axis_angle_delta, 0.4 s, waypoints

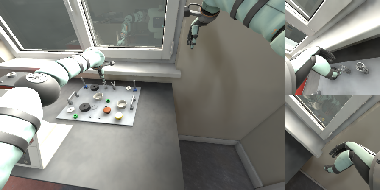R 722 -148 322, 0 1 -100, 100 -4 0, 34, tips 12 16 104, 20 63 105, 6 62 105. L 766 334 98, 1 -1 -100, -83 -55 0, 34, tips 13 -16 105, 20 -63 106, 5 -62 106. Base. Head 6 30. Camera 194 10 485, 74 9 -67, 10 -99 -2

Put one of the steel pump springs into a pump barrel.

right position: 0.0 0.0 0.0; gripper: 3.4; thumb: 0.0 0.0 0.0; index: 0.0 0.0 0.0; middle: 0.0 0.0 0.0
left position: -0.2 -0.1 0.0; gripper: 3.4; thumb: 0.0 0.0 0.0; index: 0.0 0.0 0.0
base: 0.0 0.0 0.0
